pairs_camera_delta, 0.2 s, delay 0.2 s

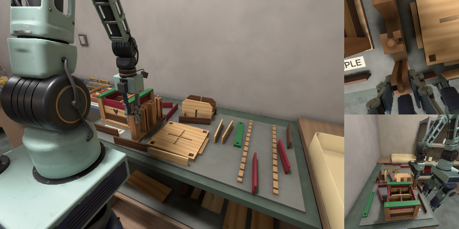R -163 12 735, 0 88 48, 92 19 -35, 28. Base. Camera 496, -1 -88 -48

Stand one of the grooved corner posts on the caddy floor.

position x=+0 y=-9 z=-5 grip=-10 | base forward=+0 left=+0 turn_left=+0.0
